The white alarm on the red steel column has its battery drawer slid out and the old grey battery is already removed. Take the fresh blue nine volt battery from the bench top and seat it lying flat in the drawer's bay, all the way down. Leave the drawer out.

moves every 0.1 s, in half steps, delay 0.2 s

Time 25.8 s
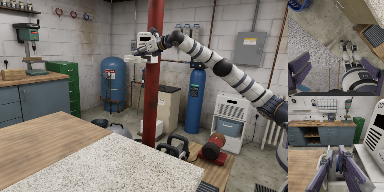C516 R490512488422533554557500582013e594523466 L585553322512599503482500598120e643506305

hold
hold
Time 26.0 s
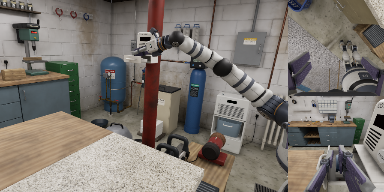C516 R490512488422532554557500582013e595523467 L585553322512599503482500598120e643506305

hold
R503498498
R509482496499500498500
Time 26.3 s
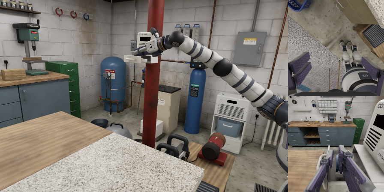C516 R490512488422532554557500582013e595523467 L585553322512599503482500598120e643506305

R521466489
R537456481500500500537
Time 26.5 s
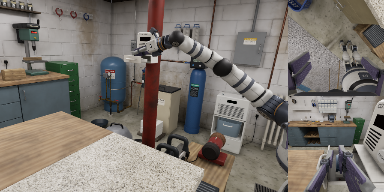C516 R490512488422533554557500582013e594523467 L585553322512599502482500598120e643506305

R549462469
R555468460499500498500e531474518
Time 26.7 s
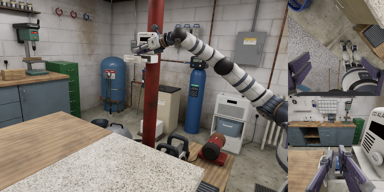C516 R493507487422532554557500582013e596521466 L585553322512599502482500598120e643506305

R553474454e524480511
R547478455e520480501
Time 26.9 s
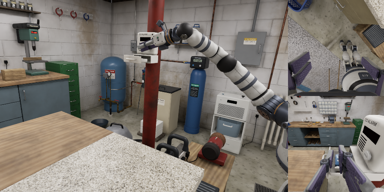C516 R499503483422532554557500582015e599518468 L585553322512599503482500598120e643506305

R537480462497502499500
R530486469
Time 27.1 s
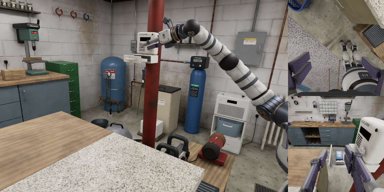C516 R504500478422532554557500582050e602516470 L585553322512599503482500598120e643506305

R515494483
R504500495
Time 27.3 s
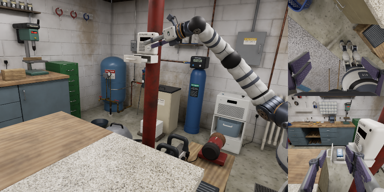C516 R508498474422533554557501582050e604514470 L585553322512599503482500598120e643506305

hold
hold
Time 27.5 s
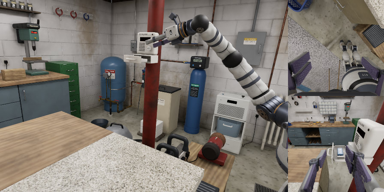C516 R510498472423533554557500582050e605513469 L585553322512599503482500598120e643506305

hold
hold
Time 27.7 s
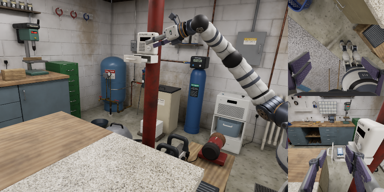C516 R509498473423533554557500582050e605512469 L585553322512599502482500598120e643506305

hold
hold
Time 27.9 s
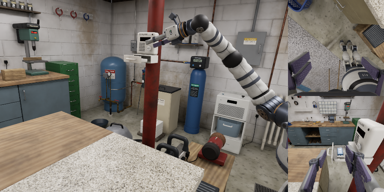C516 R510498472423533554557500582050e605512469 L585553322512599502482500598120e643506305

hold
hold
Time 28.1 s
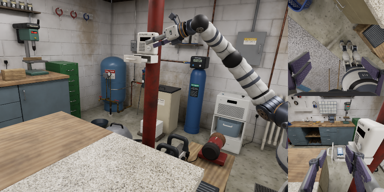C516 R509498473423533554557500582050e605512469 L585553322512599502482500598120e643506305

hold
hold
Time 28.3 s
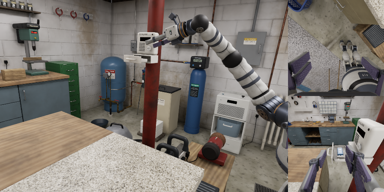C516 R509498473423533554557500582050e605512469 L585553322512599502482500598120e643506305

done
